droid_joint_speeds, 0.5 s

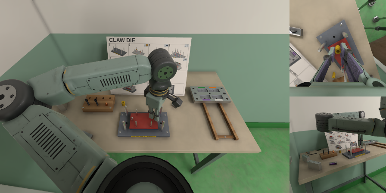R joints -62 99 73 139 72 94 42, 527 -45 93, 0 0 -100, -86 50 0, 16. Torso joints 618. Base. Head 0 49. Camera 234 0 544, 66 0 -76, 0 -100 0

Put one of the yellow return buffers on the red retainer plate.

[0.00, -0.04, 0.12, 0.03, 0.12, -0.05, -0.01, 0.91, 0.000, 0.000, 0.000, 0.000, 0.00, 0.00]
